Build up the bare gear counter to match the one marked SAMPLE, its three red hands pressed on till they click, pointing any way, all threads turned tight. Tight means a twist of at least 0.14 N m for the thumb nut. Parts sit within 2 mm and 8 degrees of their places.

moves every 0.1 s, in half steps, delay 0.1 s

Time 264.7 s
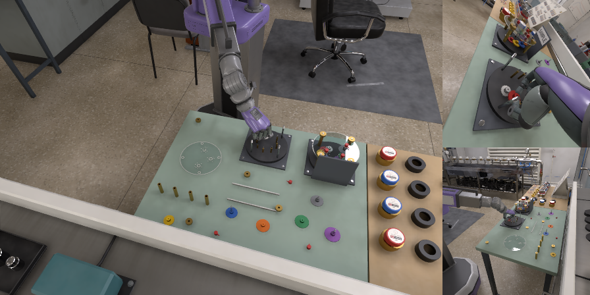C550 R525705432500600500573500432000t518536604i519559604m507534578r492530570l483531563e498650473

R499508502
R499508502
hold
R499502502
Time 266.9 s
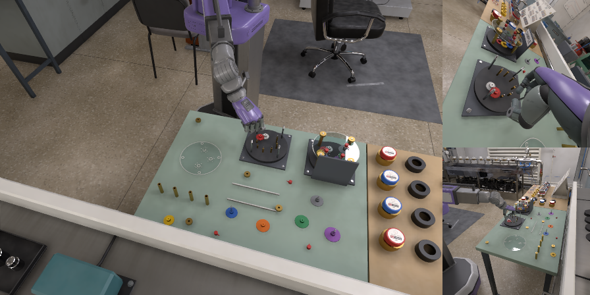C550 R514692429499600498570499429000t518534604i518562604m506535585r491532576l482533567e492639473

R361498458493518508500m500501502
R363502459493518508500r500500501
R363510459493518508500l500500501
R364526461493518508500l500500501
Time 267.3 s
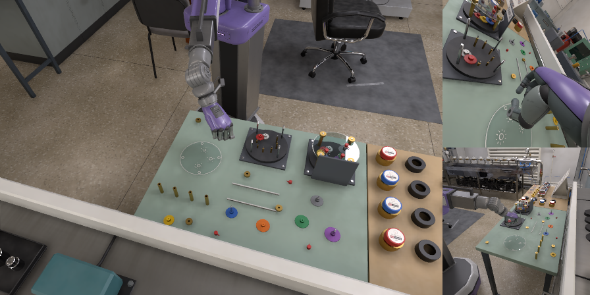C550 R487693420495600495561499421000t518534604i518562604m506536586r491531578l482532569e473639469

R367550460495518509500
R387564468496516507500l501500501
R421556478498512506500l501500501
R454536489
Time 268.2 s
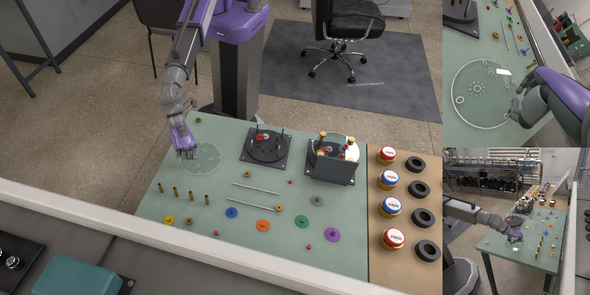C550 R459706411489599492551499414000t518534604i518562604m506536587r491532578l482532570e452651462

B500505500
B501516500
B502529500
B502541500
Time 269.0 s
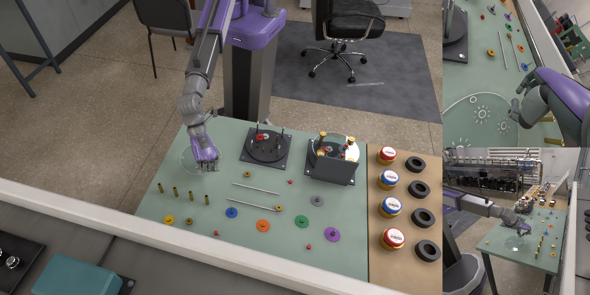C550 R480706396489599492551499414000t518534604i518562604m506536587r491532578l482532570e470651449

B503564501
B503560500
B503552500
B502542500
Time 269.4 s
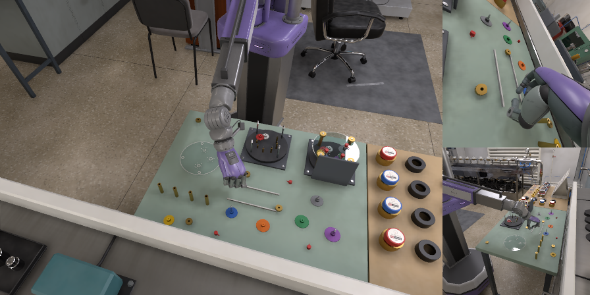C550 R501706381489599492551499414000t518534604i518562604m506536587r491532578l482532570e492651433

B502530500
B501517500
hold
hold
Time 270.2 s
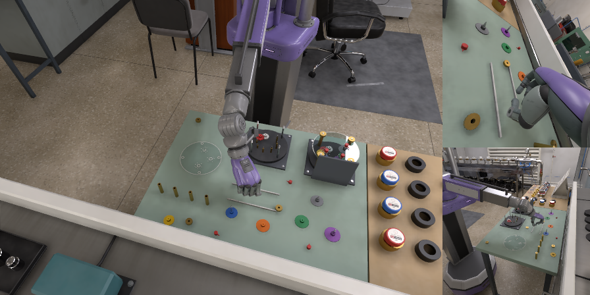C550 R510706375489599492551499414000t518534604i518562604m506536587r491532578l482532570e503651425

R468448494499504502500
R439448484497508503500
R405464472498514506500
R379482463496518507500
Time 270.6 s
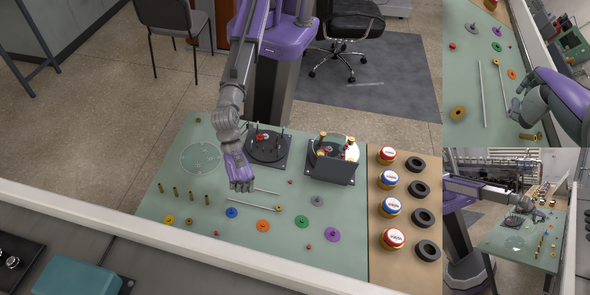C550 R502697372487599492548499412000t518534604i518562604m506536587r491532578l482532570e499644424

R363496457496520507500
R360500457495518509500
R358504458496518510500
R361512458498520511500
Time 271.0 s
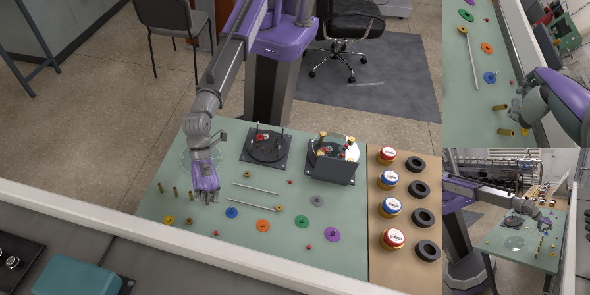C550 R475696363482598492536499407000t518534604i518562604m506536587r491532578l482532570e481643417

R366534459499520510500
R379556463498518509500
R406558474496514507500
R442542484498508506500
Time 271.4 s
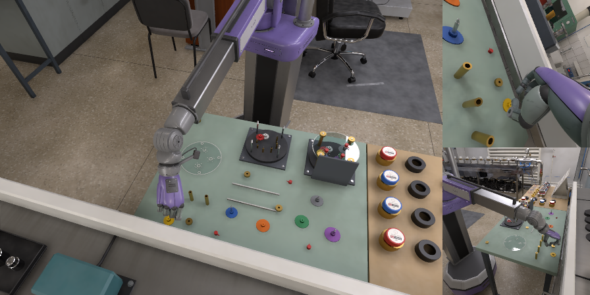C550 R449704355475597494524500403000t518534604i518562604m506536587r491532578l482532570e463649408

R474520496
hold
hold
R502498501
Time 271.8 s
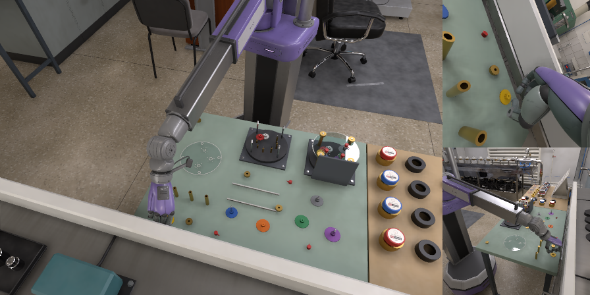C550 R444708354473596494522500402000t518534604i518562604m506536587r491532578l482532570e458654405

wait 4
R500496503
hold
hold
R500498503
hold
R500502503t500499500
R502508501
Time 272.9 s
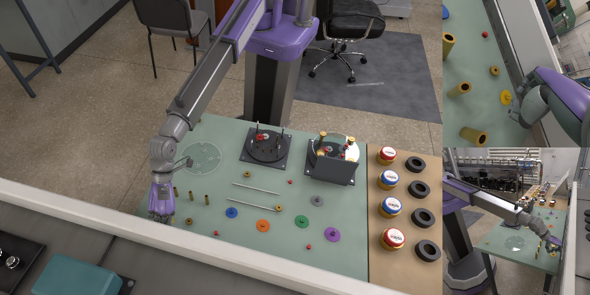C550 R444708354473596494522500402000t518534604i518562604m506536587r491532578l482532570e458654406

R502516501
R502522501
R502522501
R502520501
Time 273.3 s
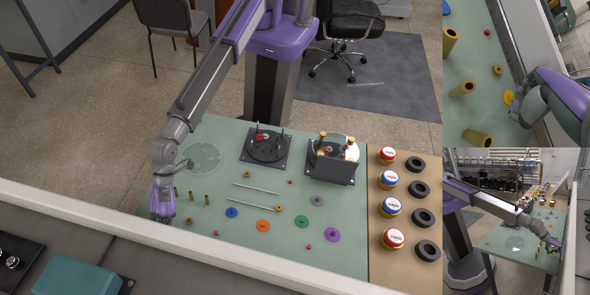C550 R444711353473596494522500402000t518534604i518562604m506536587r491532578l482532570e459657405

R500512503
hold
hold
hold
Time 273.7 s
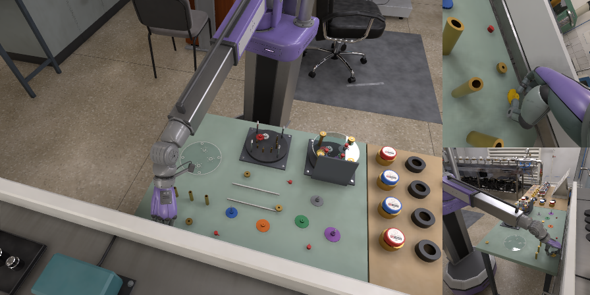C550 R444714353473596494522500402000t518534604i518562604m506536587r491532578l482532570e459660405

hold
Rt500504500i500497500
Rt500505500i501496500
hold
Rt500499499
Rt500501498i500498499m500500499r500499499
Rt500502498i500497499m500498496r500499496l501500497
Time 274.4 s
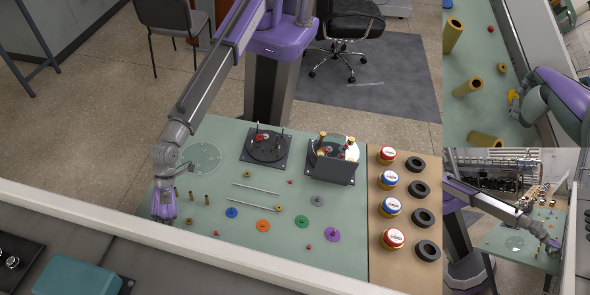C550 R444714353473596494522500402000t518536605i519559604m506536587r491532578l482532570e459660405

Rt500504498l501499496
Ri500497499m500498496r500499496
R500496503m500498496r500499496l501499496
R500492503m500498496r500499496
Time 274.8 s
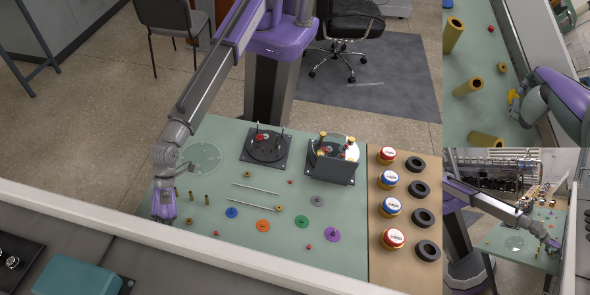C550 R444714353473596494522500402000t518536604i519558603m506534583r491531575l482531566e459660405

R499484502m500499496r500499496l501500497
R499470502t500502499r500499496
R505446507500498500500i500498499m500501498r500500497
R512418516500494500500l501500501
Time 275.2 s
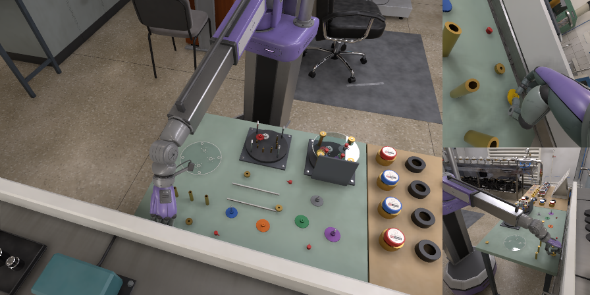C550 R444712353473596494522500402000t518536604i519559604m506533578r491529571l483531562e459657405

R532398533500486500500t500501499
R558396559500474500500m500500501r500500499
R582418580500464500500
R594450593500456500500
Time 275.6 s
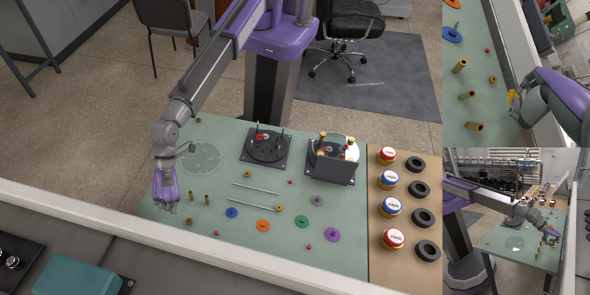C550 R451694359473596491531500405000t518536604i519559604m506533577r492530570l483531562e462642412

R600478601501454498500
R602492603501452498500i501497498m500500499
R602498603501452498500t501502499i501496498r500500498l501501500
R603500601501452498500m500500498r500500497
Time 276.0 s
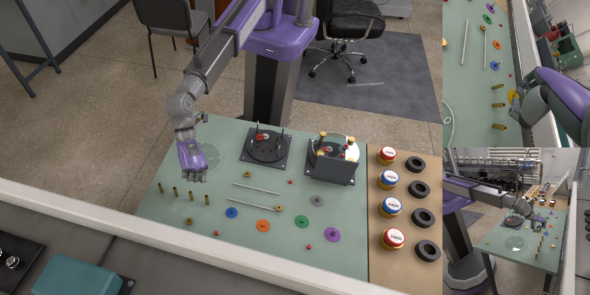C550 R470687378477596484558500419000t518536604i519559604m506533578r492529570l483531562e473636430

R603500601503452497500t500502499
R603498601503452497500
R602500603501452498500
R602500603501452498500
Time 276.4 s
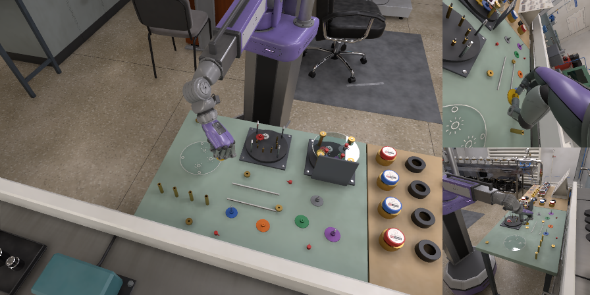C550 R491687397483596477581500442000t518536604i519558604m507533576r492530569l483531561e484636445

R603500601501452498500
R601500600503452497500
R589506589503458497500
R571518570503466497500
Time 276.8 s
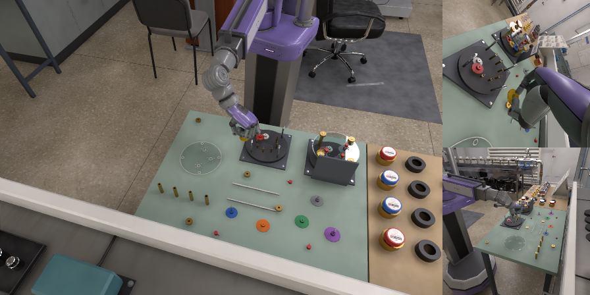C550 R511687417491596473595501470000t518536604i519558604m507533576r492530569l483531561e496635459

R545538545501478498500
R523562523501488498500
R508568509
R500552503
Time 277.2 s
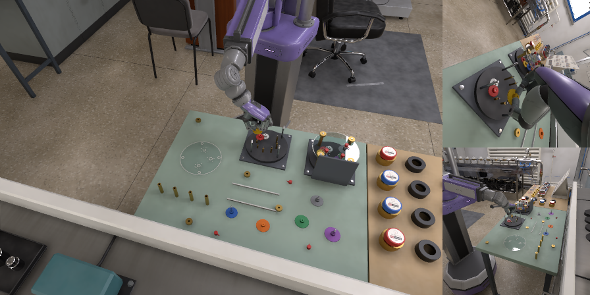C550 R522694427496596472599500487000t518536604i519558604m507533576r492530569l483531561e503641465

R497528503
R497510503
Rt500501500i500498499
Rm500500501r500500499
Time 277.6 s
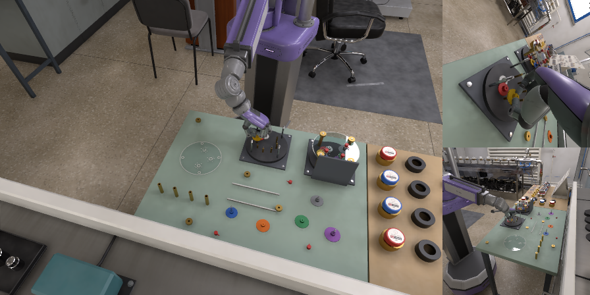C550 R522702427497596473599500487000t518536604i519558604m507533576r492530569l483531561e503647464

Rl500500502
R499500502
R499502502
R497504500
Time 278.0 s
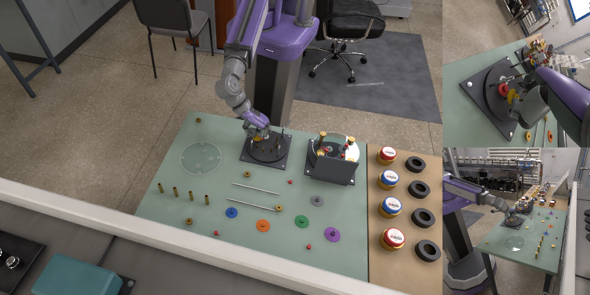C550 R522702427497596473599500487000t518536605i519558604m507533577r492530569l483531562e503647464

R497506500
R497510500t501502499m500500501r499500500
R499510502
R499510502
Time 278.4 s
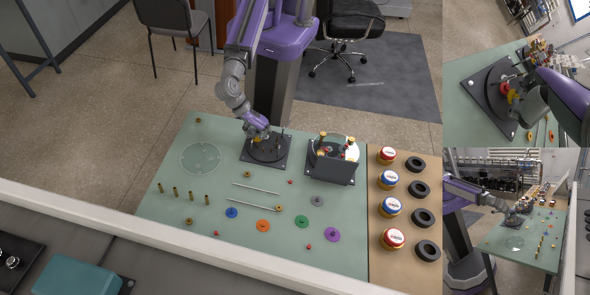C550 R522704427497596473599500487000t518536605i519558604m507533577r492530570l483531562e502649464

R499508502
R499508502
hold
hold
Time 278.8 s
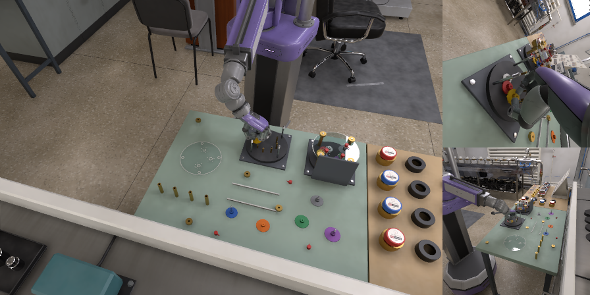C550 R522706427497596473599500487000t518536605i519558604m507533578r491530570l482531563e502650464

hold
hold
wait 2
R496500502
hold
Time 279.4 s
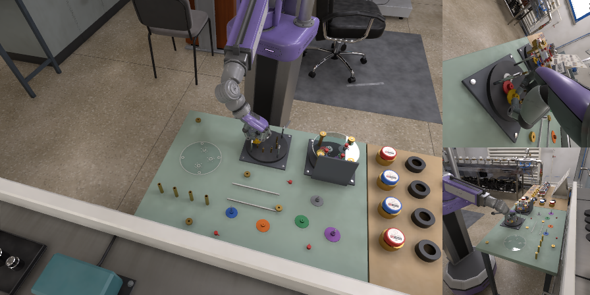C550 R522706427497596473599500487000t518536605i519558604m507533578r491530570l482531563e502650464

hold
Rt499501499
Rt500501500i500499500
Rt500499500i500501500r501500500l500499500
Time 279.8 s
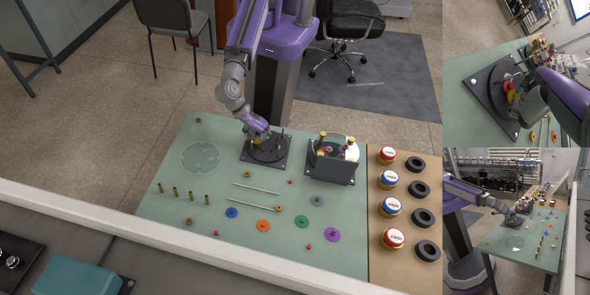C550 R522706427497596473599500487000t518536604i519559604m507533578r491530570l482531563e502650464

R499500502r500500499l500500499
Rt500499500i500501500r499500500l500501500
Rt500498500i500501500r499500500l500501500
R499498502
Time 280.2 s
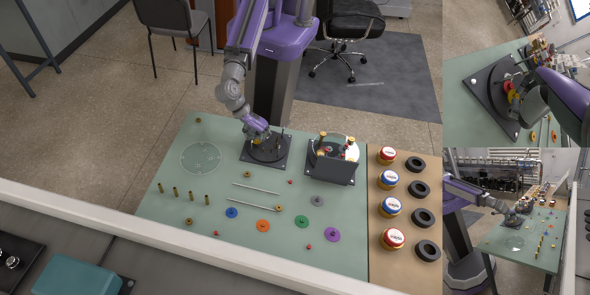C550 R522706427497596473599500487000t518535604i519560604m507533578r491530570l482531562e502650464

R499486502
R499470502i499501501
R497440495500506500500m500500501r500500501l501500501
R492412482503512500500i500501500m500501503r500501503l500501502
